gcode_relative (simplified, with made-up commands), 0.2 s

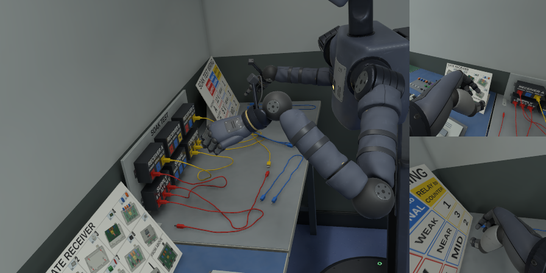R 377 -746 129, 67 -23 -71, -33 -94 -1, 12, tips 15 28 124, 15 65 125, 6 43 74, -10 40 66, -22 39 59. L 534 275 384, 41 -52 -75, -89 -40 -21, 11, tips 15 -29 124, 15 -65 126, 6 -44 74, -10 -40 66, -21 -39 60. Base. Camera 474 1423 953, 6 -90 -43, -99 1 -15

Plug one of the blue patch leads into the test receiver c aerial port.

T1 G91 G1 X-22.6 Y-38.1 Z-14.9 A0.2 B0.9 C-0.6 S11.6
T2 G91 G1 X0.0 Y0.0 Z0.0 A0.0 B0.0 C0.0 S10.2
